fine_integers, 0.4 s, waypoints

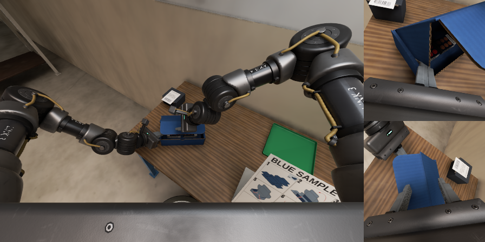R 482 17 214, 42 45 -79, 88 2 48, 61. L 486 109 93, 58 -54 -61, -69 -73 0, 0. Base. Head 0 54. Camera 122 1 711, 59 0 -81, 0 -100 0
48238,1680,21371,19275,22252,10123,6117,48637,10880,9334,23836,-9498,11687,0,0,0,0,-12,9442

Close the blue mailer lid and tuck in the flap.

48582,1678,17903,18717,22033,10531,6198,48902,11521,9368,24671,-10822,9441,0,1,0,-7,-37,9437
